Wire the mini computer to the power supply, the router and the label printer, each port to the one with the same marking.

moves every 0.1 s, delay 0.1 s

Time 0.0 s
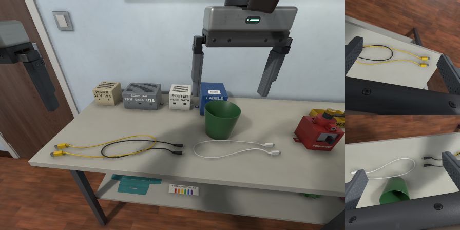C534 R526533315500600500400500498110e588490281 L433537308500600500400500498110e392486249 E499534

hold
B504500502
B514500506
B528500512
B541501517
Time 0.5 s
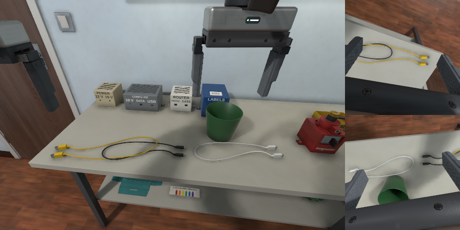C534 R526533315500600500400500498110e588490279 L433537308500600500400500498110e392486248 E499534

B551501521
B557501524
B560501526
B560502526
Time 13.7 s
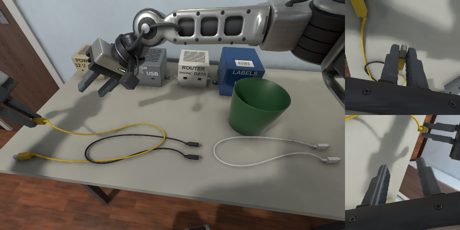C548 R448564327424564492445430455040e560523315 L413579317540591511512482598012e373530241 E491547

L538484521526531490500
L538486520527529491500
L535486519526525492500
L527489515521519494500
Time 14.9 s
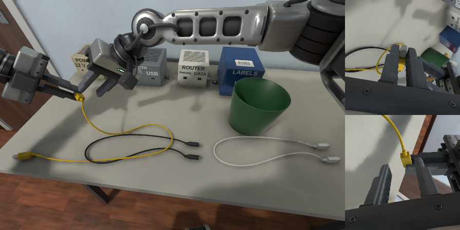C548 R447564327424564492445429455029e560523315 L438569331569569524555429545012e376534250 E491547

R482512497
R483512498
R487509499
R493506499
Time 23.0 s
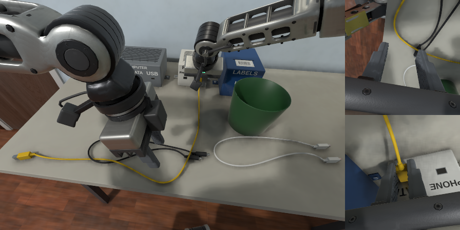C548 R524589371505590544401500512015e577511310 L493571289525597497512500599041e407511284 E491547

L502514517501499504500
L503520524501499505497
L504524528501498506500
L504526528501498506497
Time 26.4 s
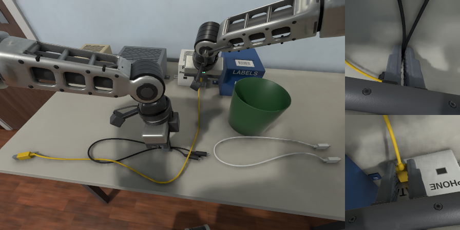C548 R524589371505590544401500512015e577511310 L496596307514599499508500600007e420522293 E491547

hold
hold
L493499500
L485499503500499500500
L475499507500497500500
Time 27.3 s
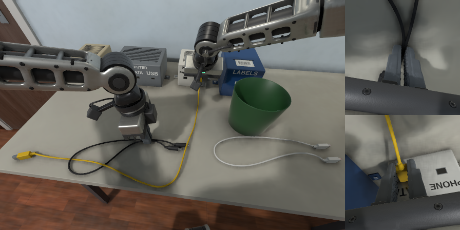C548 R524589371505590544401500512015e577511310 L481596314514599499502500600007e410523288 E491547

L485499532500496500500e502499501
L490500527500496500500e504499502
L495500519501498500524
L498500510
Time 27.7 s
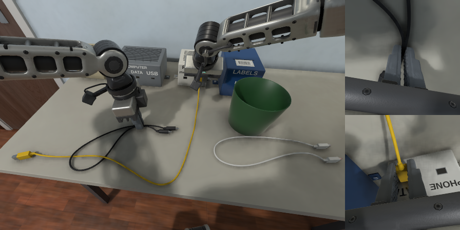C548 R524589371505589544401500512015e577511310 L475595326514599500497501600007e409523287 E491547

hold
hold
L500498499
L500494499500501499500
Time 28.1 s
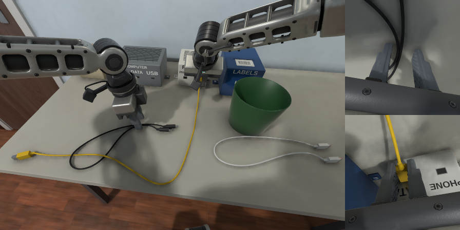C548 R524589371505590544401500512015e577511310 L475595328514599500497500600031e409523288 E491547

L500488499500502498504
L502479496500503496500
L506470492500505495505
L512470487500506495500
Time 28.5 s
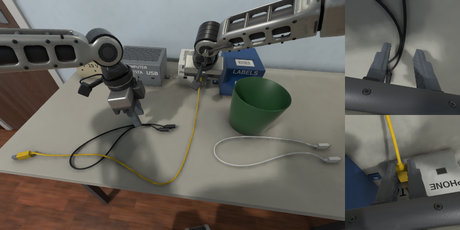C548 R524589371505590544401500512015e577511310 L475588326518598500501500600040e407522286 E491547

L517474483499505495503
L515482486499504496500
L510489491500503497500
L505495496
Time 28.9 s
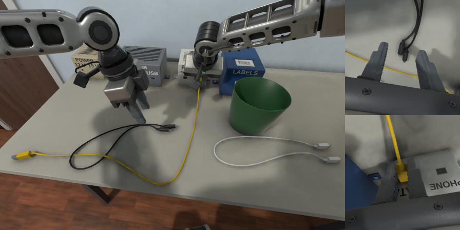C548 R524589371505590544401500512015e577511310 L481578321524597498508500600043e406519285 E491547

hold
hold
L505503500500499499494e502498501
L510506502500497498488
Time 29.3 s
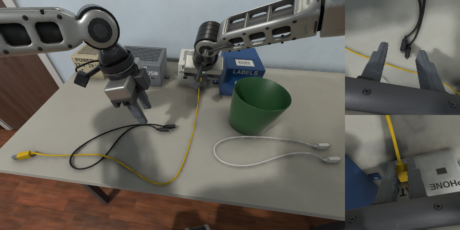C548 R524589371505590544401500512015e577511310 L483578320525597498508500600043e406518285 E491547

L517510504500496497500
L523514505500495496494
L526517505500494496500
L526517505500494496494
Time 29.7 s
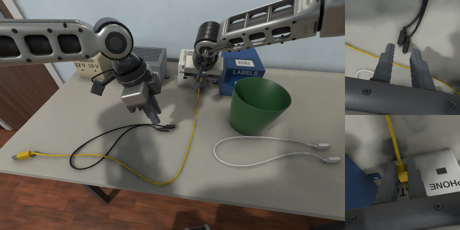C548 R524589371505590544401500512015e577511310 L491583322530595499502500600025e410521288 E491547

L524519505500496497500
L521521504500497498500
L516519502e514509506
L510516500e510505504
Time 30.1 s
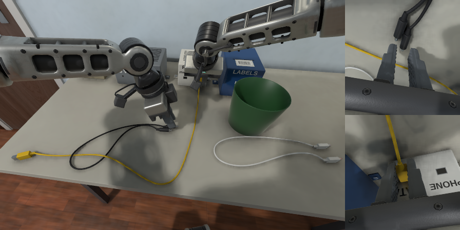C548 R524589371505590544401500512015e577511310 L501592324534594501496501600019e418526292 E491547

L504509501
L501504500
L496501499
L492501499
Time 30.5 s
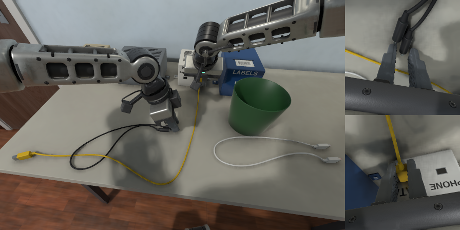C548 R524589371505590544401500512015e577511310 L502596325534594501496500600019e421528293 E491547

L489500499
L490500499
L494499500
hold
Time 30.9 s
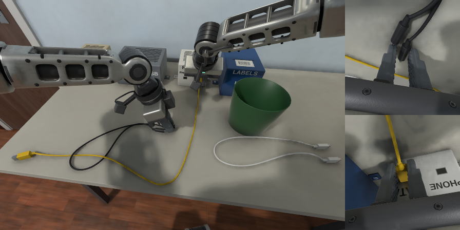C548 R524589371505590544401500512015e577511310 L498596324534594501496500600019e417528292 E491547

hold
L500500499500500500482
hold
hold
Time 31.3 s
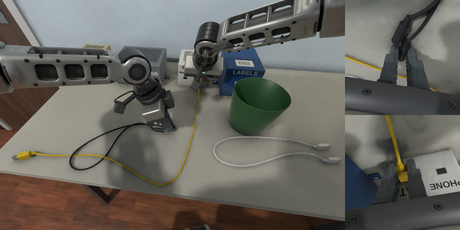C548 R524589371505590544401500512015e577511310 L498596324534594501496500600011e417528292 E491547

hold
hold
L500500500
hold
hold
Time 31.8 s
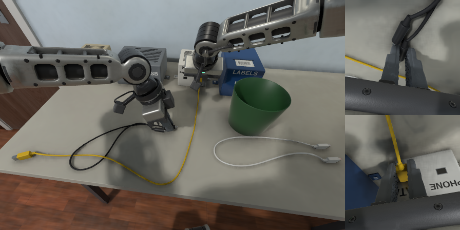C548 R524589371505590544401500512015e577511310 L498596324534594501496500600011e417528292 E491547

hold
hold
R500500499499500500513 L499493500
R500500500 L497486502
L486479508500497500500
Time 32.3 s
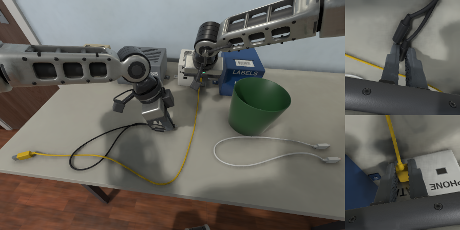C548 R524589371505590544401500512028e577511310 L498594325534594501496500600011e416528292 E491547

R500498499 L472477517499493501500
R500492496 L459481525499484503500e482484490
R502485493 L450490530498475504500
R508475484499500500500 L446495532498468504500
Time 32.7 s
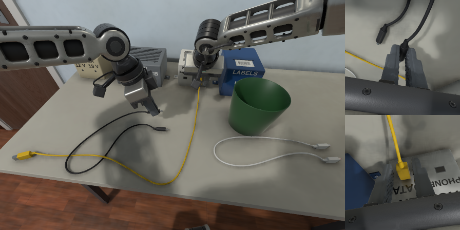C548 R524587370505590543401500512028e577511309 L484585333531595506478501598011e410523288 E491547

R515467475496500500504 L445497533499464504500
R524463466493500501500 L446497533500463504500
R531464461489500502503 L445498533501463503500e490493492
R536465458487500502500 L445498533503462501500e491492492
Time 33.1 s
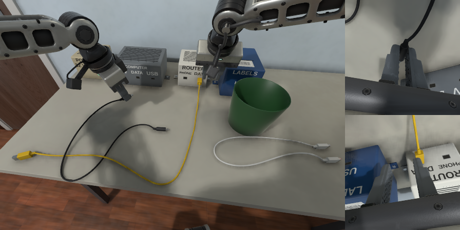C548 R532573358504593537401500512035e588504303 L460584347519597518431501572011e403521284 E491547

R537466457486500501503e536492468 L446498534504463499500
R537467457486500501500e533496468 L446498534504466498500
R536468458486500501503e530501469 L448500535504471498500
R534470461486500501500e525504472 L457504535504480499500
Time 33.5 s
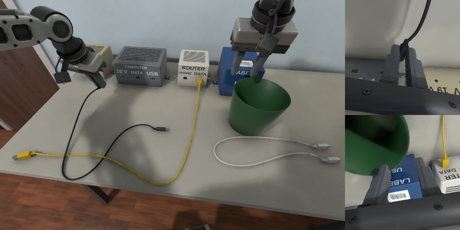C548 R548558340502598518401500512041e604501289 L436583362508595530404500527011e400519281 E491547

R530473465486500501500e519505478 L468507533503489499500
R522480475489500501500e513504485 L483509525
R514488485493500501500e507502491 L495508517
R507495493 L501505508
